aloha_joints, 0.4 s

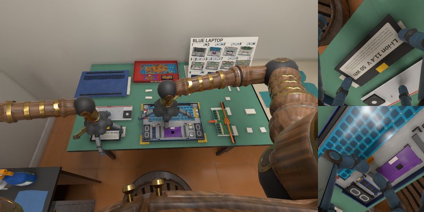R joints 45 73 -114 127 60 -83 -84, 475 -116 56, 3 -2 -100, -99 15 -4, 17, tips 0 -18 162, 146 0 158, 0 19 163, -146 0 157. L joints 57 83 -125 128 61 -68 -19, 462 228 31, 1 0 -100, 15 99 0, 143, tips 0 83 180, 116 0 177, 0 -80 179, -116 0 177. Torso joints 386. Base. Head -10 58. Camera 104 -11 816, 52 -9 -85, -17 -98 0
[0.987, 1.448, -2.176, 2.239, 1.059, -1.195, -0.325, 0.73, 0.000, 0.083, 0.180, 0.116, 0.000, 0.177, 0.000, -0.080, 0.179, -0.116, 0.000, 0.177, 0.788, 1.277, -1.996, 2.212, 1.040, -1.446, -1.465, 0.09, 0.000, -0.018, 0.162, 0.146, 0.000, 0.158, 0.000, 0.019, 0.163, -0.146, 0.000, 0.157, 0.386, 0.000, 0.000, 0.000, -0.175, 1.013]

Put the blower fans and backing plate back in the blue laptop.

[0.985, 1.450, -2.174, 2.243, 1.059, -1.199, -0.320, 0.65, 0.000, 0.051, 0.176, 0.116, 0.000, 0.177, 0.000, -0.033, 0.171, -0.116, 0.000, 0.177, 0.876, 1.285, -1.998, 2.238, 1.051, -1.444, -1.425, 0.09, 0.000, -0.018, 0.162, 0.146, 0.000, 0.158, 0.000, 0.018, 0.162, -0.146, 0.000, 0.158, 0.386, 0.000, 0.000, 0.000, -0.175, 1.013]
